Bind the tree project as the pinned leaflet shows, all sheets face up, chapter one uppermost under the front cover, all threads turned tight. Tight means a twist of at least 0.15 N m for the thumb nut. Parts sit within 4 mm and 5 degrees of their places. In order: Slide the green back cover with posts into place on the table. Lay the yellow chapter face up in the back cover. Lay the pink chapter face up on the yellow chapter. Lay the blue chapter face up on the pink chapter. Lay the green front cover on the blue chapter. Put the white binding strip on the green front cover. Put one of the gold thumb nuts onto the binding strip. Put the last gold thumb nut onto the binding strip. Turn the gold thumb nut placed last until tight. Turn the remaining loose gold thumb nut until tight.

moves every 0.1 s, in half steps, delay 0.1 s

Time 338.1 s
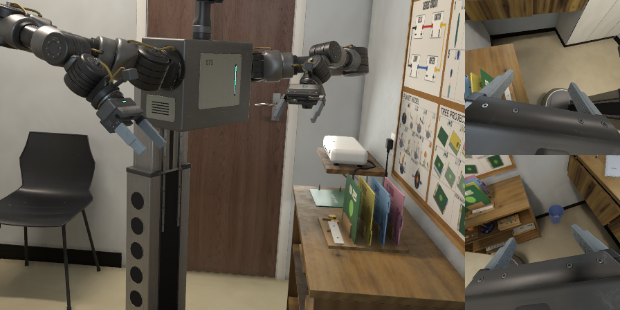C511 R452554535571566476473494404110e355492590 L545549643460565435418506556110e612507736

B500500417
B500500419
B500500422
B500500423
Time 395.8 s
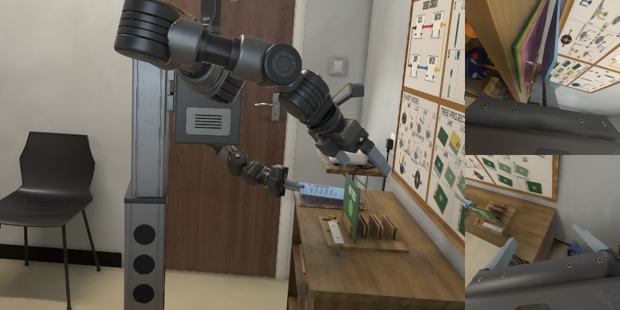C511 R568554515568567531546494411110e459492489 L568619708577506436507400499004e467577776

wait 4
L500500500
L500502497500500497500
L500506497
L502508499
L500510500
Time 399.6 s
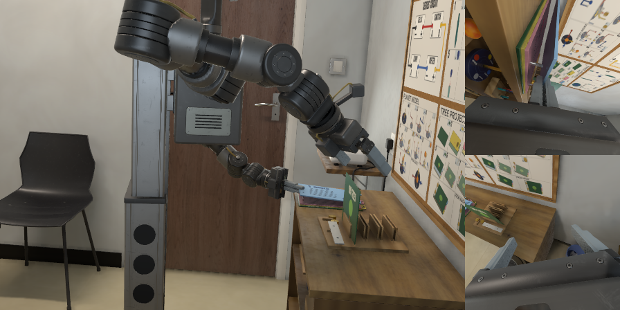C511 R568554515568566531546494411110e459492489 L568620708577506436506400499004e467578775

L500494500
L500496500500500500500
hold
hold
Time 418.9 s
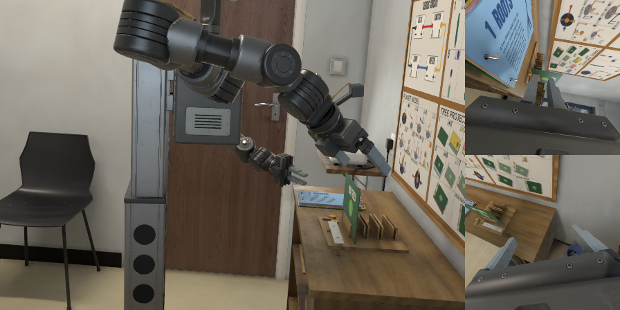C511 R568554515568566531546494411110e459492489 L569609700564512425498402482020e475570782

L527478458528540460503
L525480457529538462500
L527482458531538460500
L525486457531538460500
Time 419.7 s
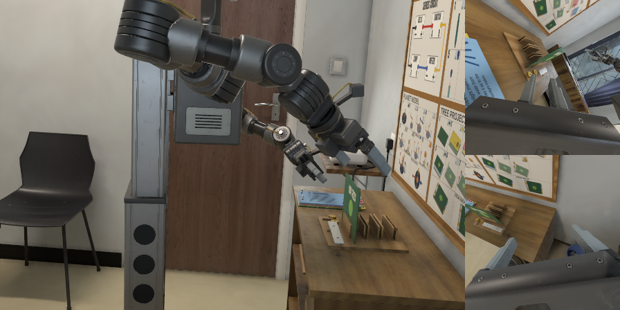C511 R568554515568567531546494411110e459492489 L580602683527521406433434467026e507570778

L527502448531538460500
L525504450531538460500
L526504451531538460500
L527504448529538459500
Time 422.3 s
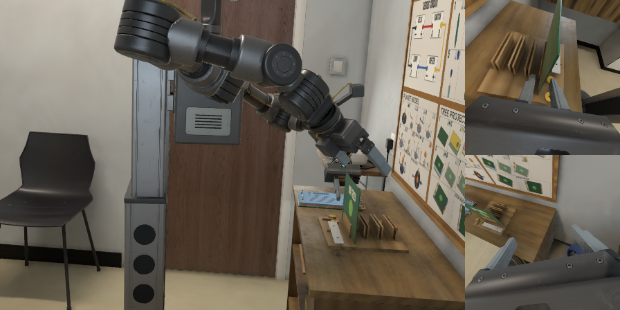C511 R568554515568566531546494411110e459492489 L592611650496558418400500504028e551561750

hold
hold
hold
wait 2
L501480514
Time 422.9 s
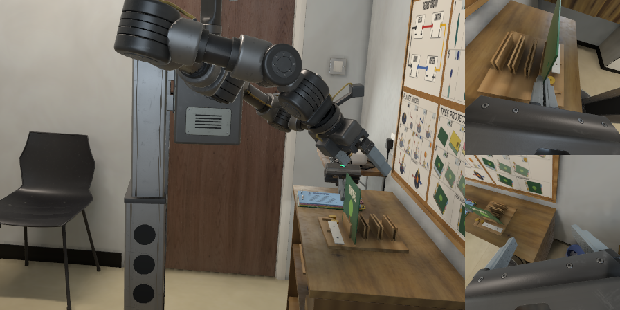C511 R568554515568566531546494411110e459492489 L592611650496558418400500504002e551561750

L501462532
L502450543
L501452546
L502456558
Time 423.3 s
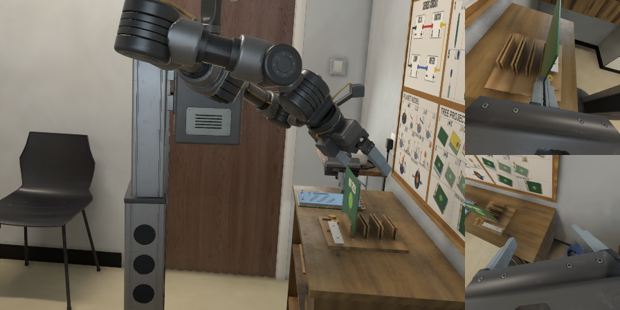C511 R568554515568566531546494411110e459492489 L592605655496558419400500504002e550558755

L503460569
L502470568
L500480552
L500490530
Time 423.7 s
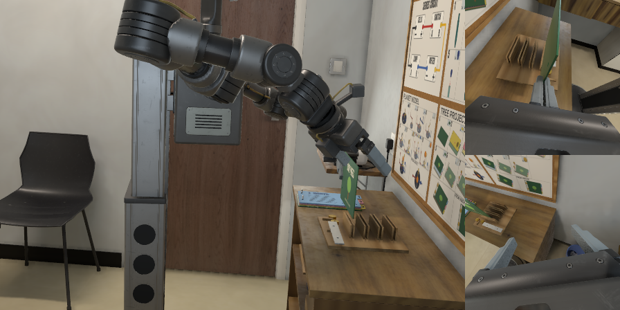C511 R568554515568566531546494411110e459492489 L593597668497558418400500504002e546551763

hold
hold
hold
hold
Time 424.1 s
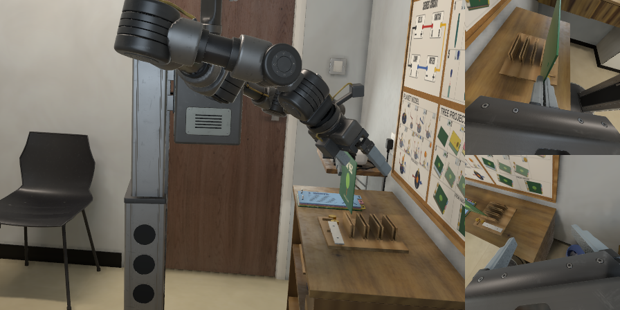C511 R568554515568566531546494411110e459492489 L593596671496558418400500504002e545550765

L502498553
L502498608498500501500
L501500640494496505500
L495502630488490511500
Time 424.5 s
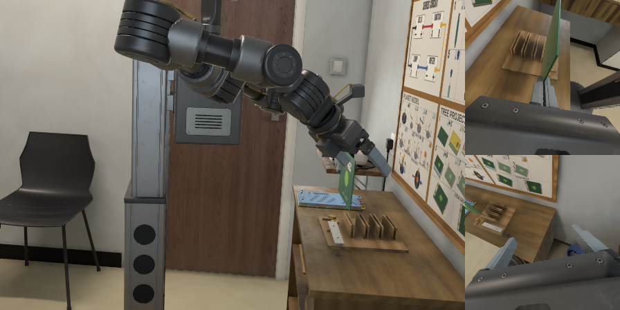C511 R568554515568566531546494411110e459492489 L593595681496558418400500504002e542547770

L484504586480478524500
L473504542473468534500
L468506511467464539500
L468504504465464540500
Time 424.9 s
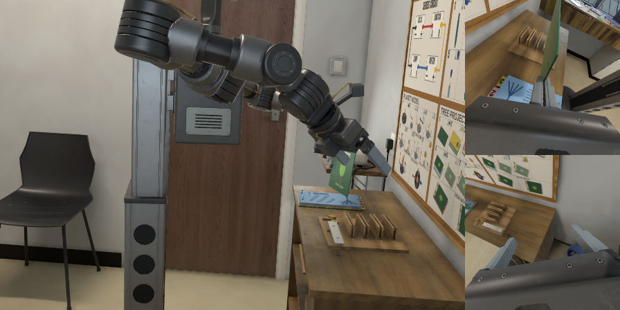C511 R568554516568567531546494411110e459492489 L591596700500547412402484491002e530548779

L468508504465462540500
L468508504465462540500
L469510505465462540500
L471512504465464540500
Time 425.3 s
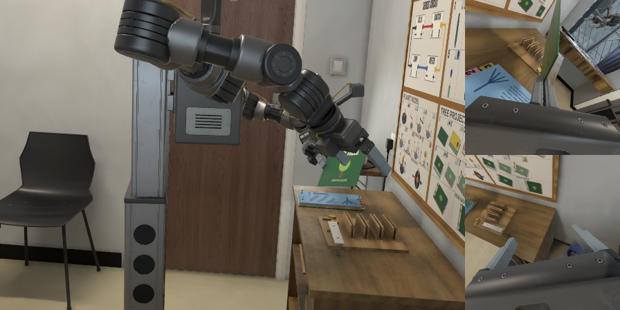C511 R568554515568566531546494411110e459492489 L584598701514527405415454474002e513558783

L471516504465462540500
L470518507464462539500
L471520508464462539500
L471524508465462540500
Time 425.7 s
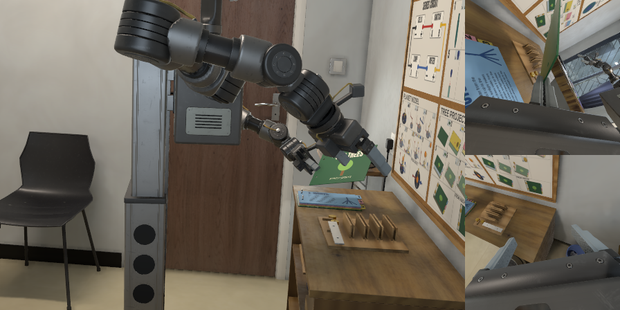C511 R568554515568566531546494411110e459492489 L579601702534511407440426469002e496566784

L471526508465462540500
L471526508464464539500
L471528508464464539500
L471530511467464539500
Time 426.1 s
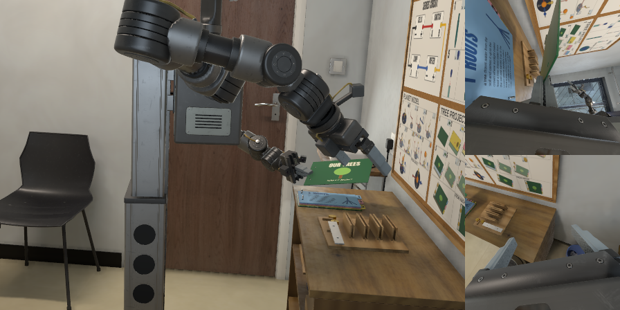C511 R568554515568566531546494411110e459492489 L573606704556502417472406478002e479572780

L473536510468464538500
L474542509472468533500
L484546505483480520500
L494540502
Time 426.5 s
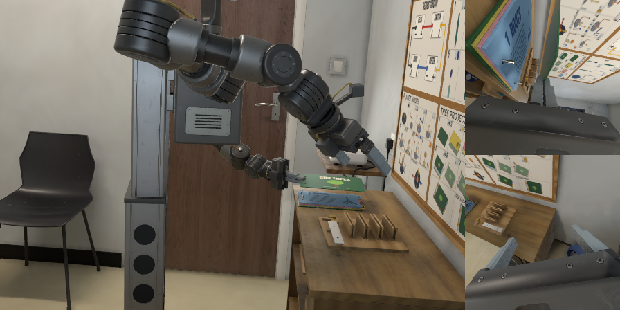C511 R568554515568566531546494411110e459492489 L567613706574503433501400497002e464577775

L500528500
L502518499
hold
L500502500
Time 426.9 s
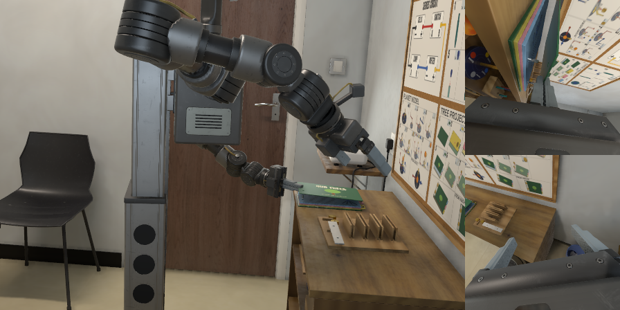C511 R568554515568567531546494411110e459492489 L567619706576504435505400499002e463580771

hold
L500500500
hold
hold
hold
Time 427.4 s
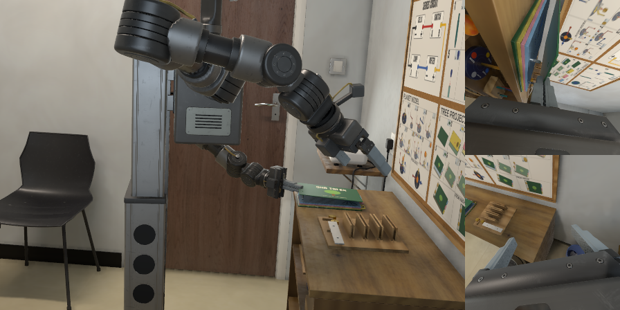C511 R568554515568566531546494411110e459492489 L567620706576504435505400499002e463580771

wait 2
L500502500499500498500
L500504500
L500508500
L500508500
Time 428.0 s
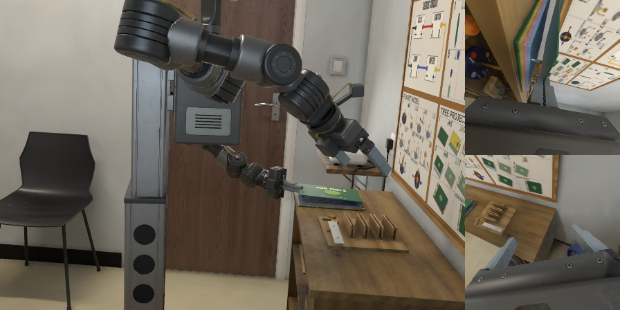C511 R568554515568566531546494411110e459492489 L567620706576503435504400500002e463581771

L500508500
L500508500
L500510500
L500510500
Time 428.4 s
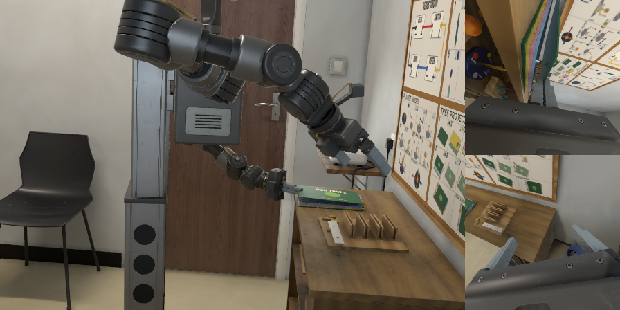C511 R568554515568566531546494411110e459492489 L567622706576503435504400500002e463582770

hold
L500502500
hold
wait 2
L498498501500500500510
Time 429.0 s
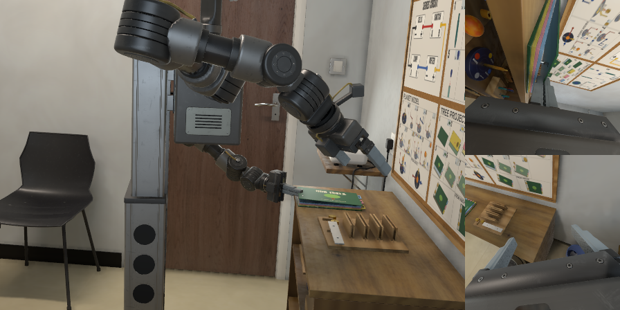C511 R568554515568566531546494411110e459492489 L567623706576503435504400500002e464582770

L498496501
hold
L500502500
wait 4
L498500501
L494496502
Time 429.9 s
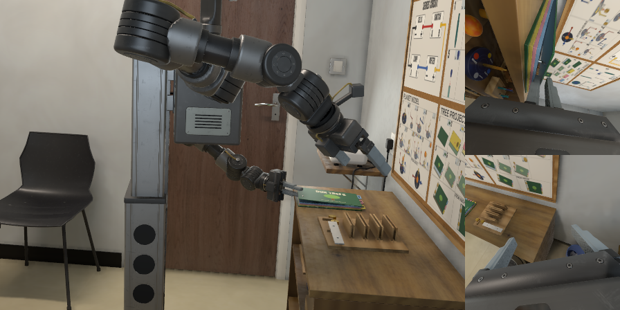C511 R568554515568566531546494411110e459492489 L567623706576503435504400500012e463582770

L481496501
L470498502
L465500503
L467498502
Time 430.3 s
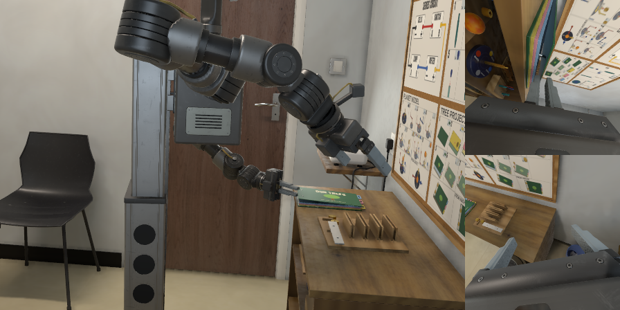C511 R568554515568566531546494411110e459492489 L562622707576504435504400500012e461580771

L474498502
L484500502
hold
hold
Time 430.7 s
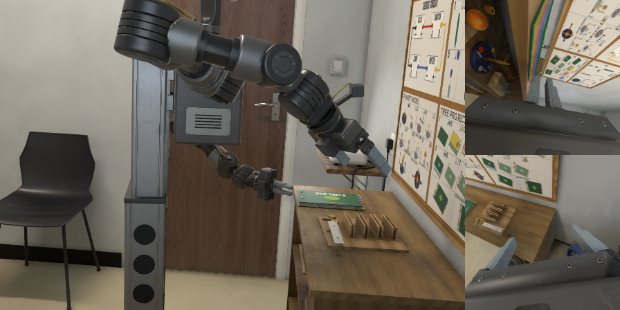C511 R568554515568566531546494411110e459492489 L558622707576503435504400500012e457578772

hold
L494470499501502512500
L491442494505504521504
L497436465514514509500
L507452435525528490508
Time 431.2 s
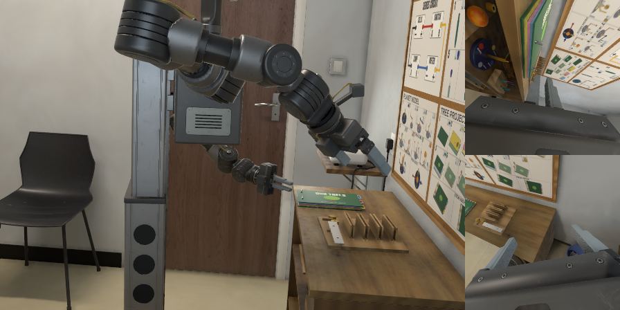C511 R568554515568566531546494411110e459492489 L557616707575510435511401498012e457573776

L519466417531536475500
L522474412532540469504
L521478410532542466500
L520480411532542466504
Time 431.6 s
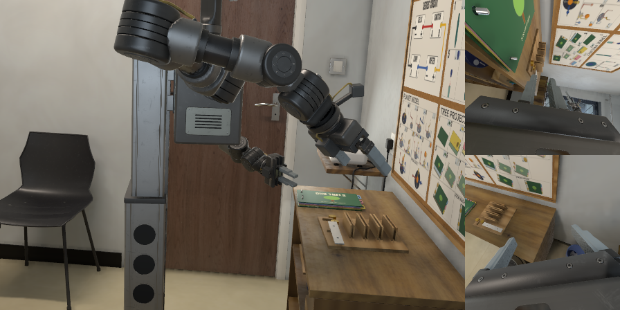C511 R568554515568567531546494411110e459492489 L560609692561515422496402478024e468573779

L520480411532542466500
L521482413532542466504
L521484413532542466500
L522490415532540466500
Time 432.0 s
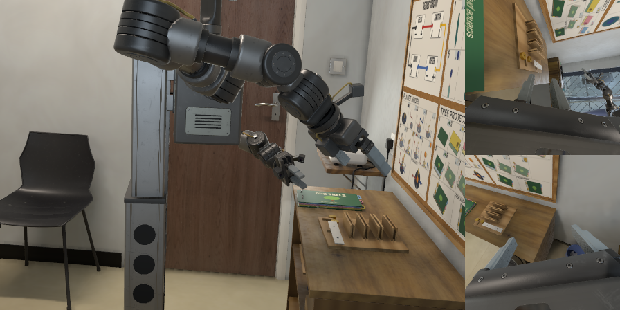C511 R568554515568566531546493411110e459492489 L563605674541522411465414463032e487579775

L522496415532540466500
L520504416532540466500
L520510416532542466500
L522516417532542469503
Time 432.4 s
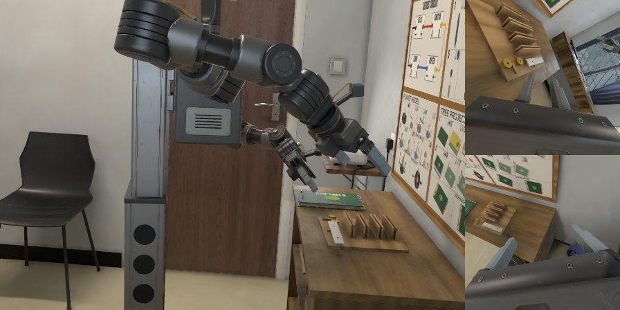C511 R568554515568567530546493411110e459492489 L568604657523534409436435460032e509582766

L523520419534540468500
L523524419532540466500
L523526419532540466500
L524526421532540466500
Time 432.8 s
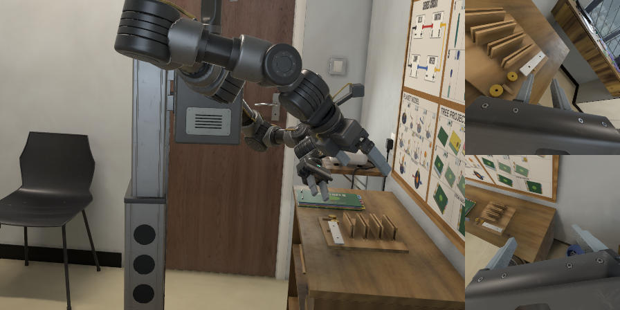C511 R568554515568567530546494411110e459492489 L572608640507551414413460470035e533581750

L524526421532540466500
L523526424534538468500
L522522435529532472500
L518516450522526476500
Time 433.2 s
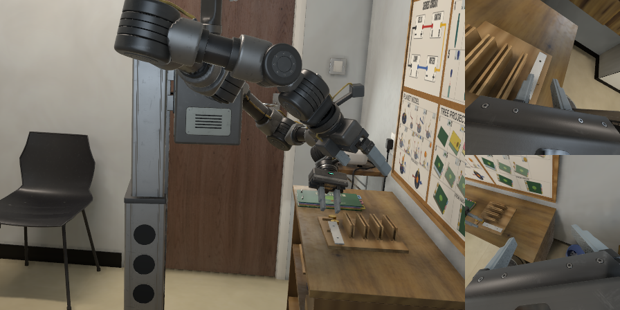C511 R568554515568567530546494411110e459492489 L577614624498568427401487490035e552574730

L511512467514518485500
L506506481509510491500
L502502493505504496500
hold
